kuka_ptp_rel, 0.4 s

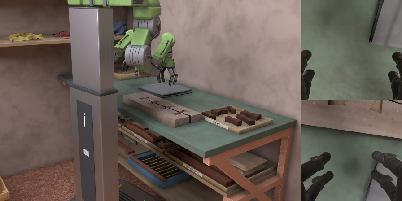R joints -23 -40 89 68 107 163 39, 386 -70 961, 0 0 -100, -1 100 0, 66, tips 18 -41 147, 18 41 146, -18 41 146, -18 -41 146. L joints 20 -21 86 47 59 -147 129, 459 337 949, 0 0 -100, 0 -100 0, 126, tips 18 74 147, 18 -74 147, -18 -74 147, -18 74 147. Torso joints 727. Base. Camera -1056 -1336 1425, 69 67 -29, 70 -71 1

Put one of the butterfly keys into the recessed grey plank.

R: PTP_REL {A1 9.94, A2 6.62, A3 -1.35, A4 -6.60, A5 4.93, A6 -5.60, A7 -12.57}
R: GRIP(39.1)
R: SET_thumb({thumb_x 0.0, thumb_y 6.0, thumb_z -0.9})
R: SET_index({index_x 0.0, index_y -6.2, index_z -0.9})
R: SET_middle({middle_x 0.0, middle_y -6.2, middle_z -0.9})
R: SET_ring({ring_x 0.0, ring_y 6.2, ring_z -0.9})
